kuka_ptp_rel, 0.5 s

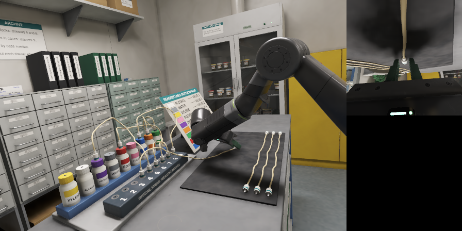R joints 13 54 66 -46 81 -57, 581 -330 27, -37 -65 -67, 87 -49 0, 24. Torso joints 339. Base. Camera 331 519 356, 53 -82 -19, -85 -52 -13

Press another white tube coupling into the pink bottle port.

PTP_REL {A1 0.02, A2 0.04, A3 0.30, A4 -0.07, A5 -0.58, A6 0.56}
GRIP(0.0)
